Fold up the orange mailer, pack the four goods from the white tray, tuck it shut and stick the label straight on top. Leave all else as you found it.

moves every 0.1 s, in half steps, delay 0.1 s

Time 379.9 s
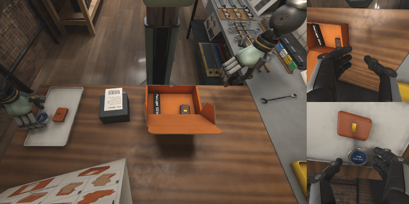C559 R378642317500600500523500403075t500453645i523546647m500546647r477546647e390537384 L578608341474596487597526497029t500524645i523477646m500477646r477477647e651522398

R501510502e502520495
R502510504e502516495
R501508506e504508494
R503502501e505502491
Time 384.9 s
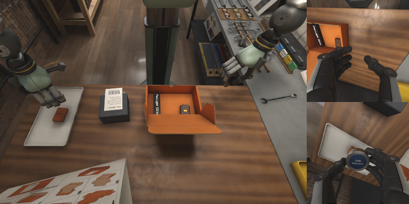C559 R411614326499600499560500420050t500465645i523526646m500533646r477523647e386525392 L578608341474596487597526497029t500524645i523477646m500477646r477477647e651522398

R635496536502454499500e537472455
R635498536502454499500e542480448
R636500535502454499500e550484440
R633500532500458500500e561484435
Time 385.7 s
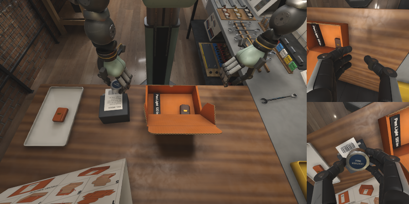C559 R469614339499600500597501474050t500465645i523526646m500533646r477523647e408515370 L578608341474596487597526497029t500524645i523477646m500477646r477477647e651522398

R633502523501472497500
R634502519501478497500e618498449
R633504512499486498500e623500457
R633506508499492498500e630504468
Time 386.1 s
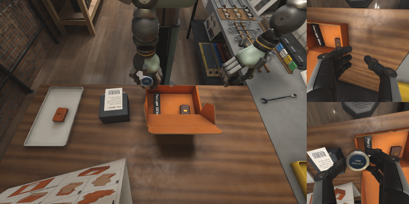C559 R495614344499600500600501494050t500465645i523526646m500533646r477523647e432514357 L578608341474596487597526497029t500524645i523477646m500477646r477477647e651522398

R631514504
R623524501
R584544502
R540562502
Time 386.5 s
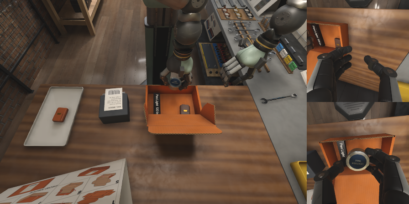C559 R524617345500600500600500500050t500465645i523526646m500533646r477523647e460517351 L579608341474596487597526497029t500524645i523477646m500477646r477477647e651522398

R509570500
R496570500e517546494
R496566500e514538496
R498562501e512548497
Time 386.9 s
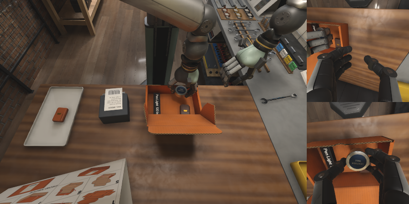C559 R533633345500600500600500500050t500465645i523526646m500533646r477523647e468527350 L578608341474596487597526497029t500524645i523477646m500477646r477477647e651522398

R499552503e503548497
R497540503
R496526502
R496514502
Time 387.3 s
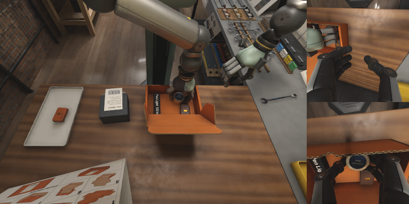C559 R533645345500600500600500499050t500465645i523526646m500533646r477523647e469536349 L579608341474596487597526497029t500524645i523477646m500477646r477477647e651522398

hold
R499500503
hold
hold
Rt500510499i500494499m500495500r500495499
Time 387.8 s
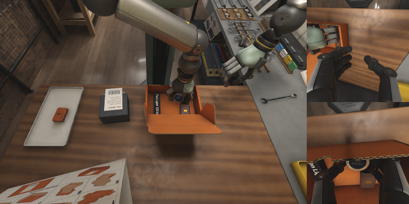C559 R533647345500600500600500499050t500465645i523526646m500533646r477523647e469537349 L579608341474596487597526497029t500524645i523477646m500477646r477477647e651522398

Rt500503500i500498500m500498500r500498500
Rt500499500i500501500m500501500r500501500
hold
Ri500501500m500501500r500501500
Rt500499500i500501500m500501500r500501500
Rt500497500i500503500m500503500r500503500
Rt500493500i500510500m500507500r500510500
Rt500491500i500517500m500508500r500514500
Rt500494500i500517499r500514500
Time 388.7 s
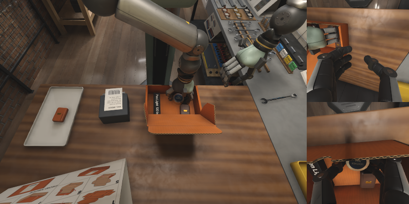C559 R533647345500600500600500499059t500461645i523530647m500537647r477527647e469537349 L579608341474596487597526497029t500524645i523477646m500477646r477477647e651522398

Rt500498500i500514499m500502500r500511500
Rt500501500i500504500m500499500r500505500
Rt500502500i500497501
Ri500495501
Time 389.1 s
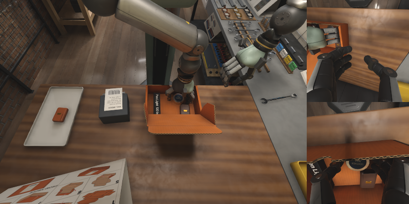C559 R533647345500600500600500499069t500456645i523547646m500542647r477541647e469537349 L579608341474596487597526497029t500524645i523477646m500477646r477477647e651522398

R499496503500500496500i500496500
R499488503501500473500i500497500
R501480502503500448500
R502478499507500438500
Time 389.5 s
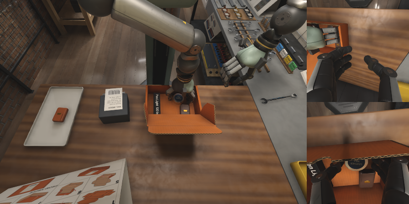C559 R534646345508600500600492500066t500457645i523542647m500541647r477541647e463538349 L579608341474596487596526497029t500524645i523477646m500477646r477477647e651522398

R508478499508502435500e358546527
R514482498507504442500
R515482500505502454500
R504464498503500483500
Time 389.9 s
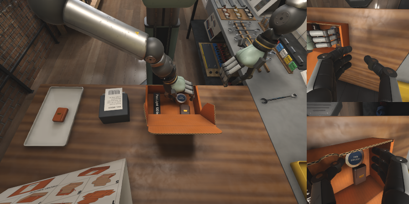C559 R537641344550586504586450496066t500457645i523541647m500541647r477541647e433546353 L578608341474596487597526497029t500524645i523477646m500477646r477477647e651522398

R490442498498500516500
R483428497496498544500e567400474
R467428495493498562500e607380474
R440430494492498569500e604380488
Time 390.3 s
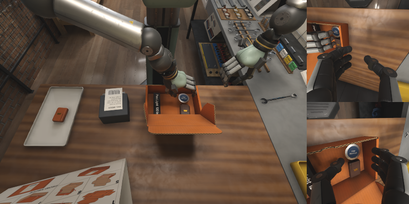C559 R536633344550587505587450496066t500457645i523541647m500541647r477541647e435538352 L578608341474596487597526497029t500524645i523477646m500477646r477477647e651522398

R413438497494498564500e576400503
R387450503496500544500e508432514
R370460508497500523500e440454523
R360472506
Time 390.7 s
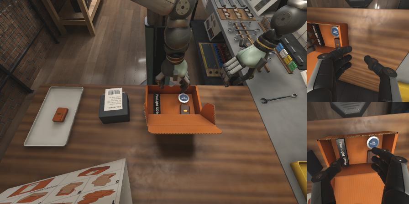C559 R518618343504600500600496500066t500457645i523541647m500541647r477541647e447517353 L579608341474596487596526497029t500524645i523477646m500477646r477477647e651522398

R358480502500502504500
R363490498
R367496492501502502500e393500555
R369500487e400506560
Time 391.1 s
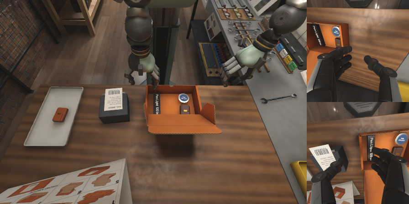C559 R487614343500600499600500499066t500457645i523541647m500541647r477541647e422514362 L578608341474596487597526497029t500524645i523477646m500477646r477477647e651522398

R365504484501502502500e408514563
R364510480501504502500e417522564
R367510479e431520562
R367512479e441520559
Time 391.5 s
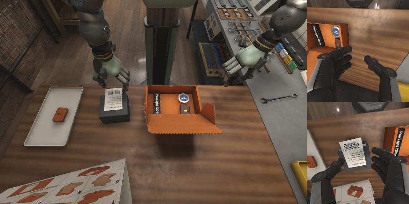C559 R459615339500600500600500497066t500457645i523541647m500541647r477541647e401516376 L578608341474596487597526497029t500524645i523477646m500477646r477477647e651522398

R368512476498504501500e450522555
R370514475e461522546
R371514477501502502500e471518537
R376514477501502502500e479518527
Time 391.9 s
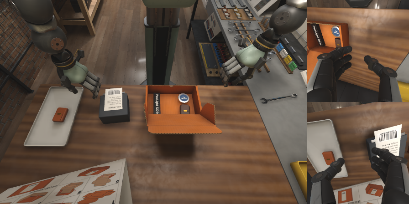C559 R430618333501600500600499495066t500457645i523541647m500541647r477541647e388521389 L578608341474596487597526497029t500524645i523477646m500477646r477477647e651522398

R387512478499504503500e485516520
R407510483e493508510
R430506486
R448502491
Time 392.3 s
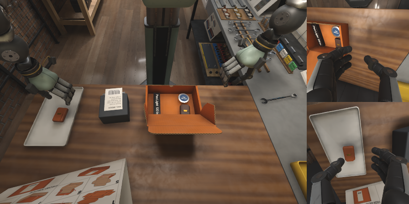C559 R405621328500600500600500493066t500457645i523541647m500541647r477541647e384524395 L578608341474596487597526497029t500524645i523477646m500477646r477477647e651522398

R461502496
R479500498
R494500501500502500500
hold
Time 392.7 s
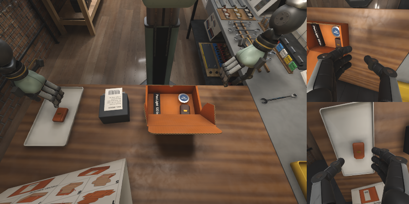C559 R396622326500600500600500493066t500457645i523541647m500541647r477541647e384525395 L578608341474596487597526497029t500524645i523477646m500477646r477477647e651522398

hold
hold
hold
R502512490
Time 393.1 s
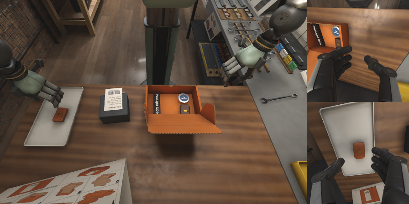C559 R396622326500600500600500492066t500457645i523541647m500541647r477541647e384525395 L578608341474596487597526497029t500524645i523477646m500477646r477477647e651522398

R504530479e515516469
R504552480e513530470
R502564490e509540476
R501562497e509534481
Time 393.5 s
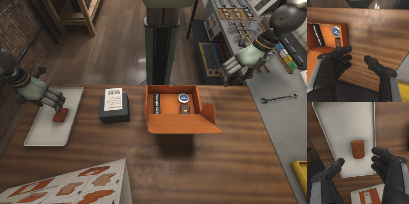C559 R396627323500600500600500492066t500457645i523541647m500541647r477541647e386529390 L578608341474596487597526497029t500524645i523477646m500477646r477477647e651522398

R501556502
R501542502
R501532502e503526492
R501524502
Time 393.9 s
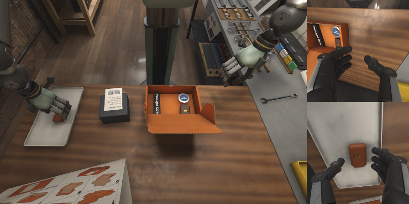C559 R396641322500600501600500492066t500457645i523541647m500541647r477541647e388535387 L578608341474596487597526497029t500524645i523477646m500477646r477477647e651522398

R499518503498500501500
R501508502
hold
hold
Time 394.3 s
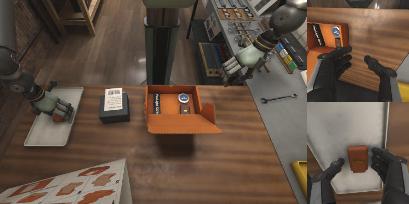C559 R396646322500600500600500492066t500457645i523541647m500541647r477541647e388538387 L578608341474596487597526497029t500524645i523477646m500477646r477477647e651522398

Rt500502500i500498500m500498500r500498500
Rt500505500i500495500m500495500r500495500
hold
Rt500505500i500495500m500495500r500495500
Rt500505500i500495500m500495500r500495500
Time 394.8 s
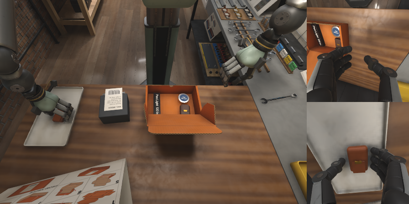C559 R396646322500600500600500492060t500460645i523537647m500538647r477538647e388538387 L578608341474596487597526497029t500524645i523477646m500477646r477477647e651522398

Rt500505500i500495500m500495500r500495500
Rt500505500i500495500m500495500r500495500
Rt500505500i500495500m500495500r500494500
Rt500505500i500495500m500495500r500494500
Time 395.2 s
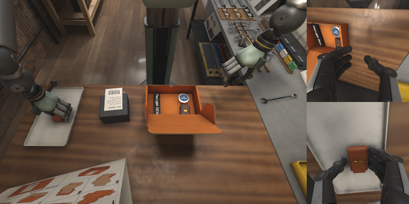C559 R396646322500600500600500492049t500465645i523532647m500532647r477533647e388538387 L578608341474596487597526497029t500524645i523477646m500477646r477477647e651522398

Rt500502500i500495500m500495500r500494500
Rt500503499i500499499m500499499r500498499
Rt500509498i500497499m500497499r500497499
Rt500514497i500495499m500495499r500495499
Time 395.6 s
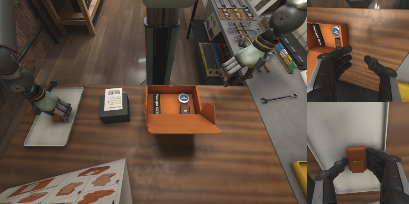C559 R396646322500600500600500492045t500466645i523529647m500529647r477529647e388538387 L578608341474596487597526497029t500524645i523477646m500477646r477477647e651522398

Rt500515496i500494499m500494499r500493498
Ri500493499m500493499r500492498
Ri500492498
Rt500513497
hold
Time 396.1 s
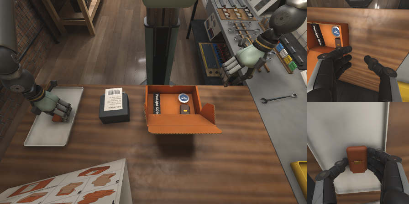C559 R396646322500600500600500492043t500469645i523530647m500530647r477530647e388538387 L578608341474596487597526497029t500524645i523477646m500477646r477477647e651522398

hold
R501476502
R502454504
R502434504
R508420503
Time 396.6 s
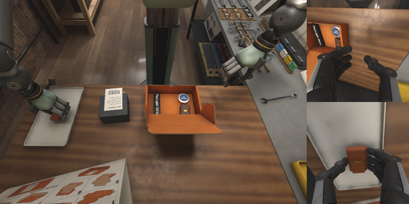C559 R396641322500600500600500492043t500469645i523529646m500530647r477530647e387536389 L578608341474596487597526497029t500524645i523477646m500477646r477477647e651522398

R530400508
R558396518500498500500
R592416524e507456497
R619446530503498501500e516458482
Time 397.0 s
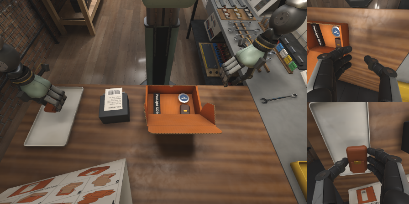C559 R402622324500600499600500493043t500469645i523529646m500529647r477529647e385530393 L578608341474596487597526497029t500524645i523477646m500477646r477477647e651522398

R633468532503496501500e525460469
R636482535502496499500e533464461
R636490535e537472455
R635496536501498497500e549484443
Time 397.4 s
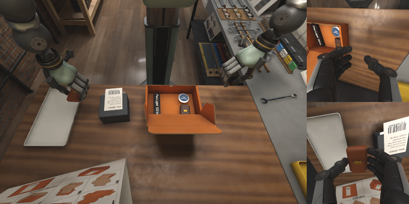C559 R429613330499600499600501495043t500469645i523529646m500529647r477529647e389522388 L578608341474596487597526497029t500524645i523477646m500477646r477477647e651522398

R638500534501496497500e557482437
R637500532e574472431
R638500530500496500500e589464429
R636500524e596476430
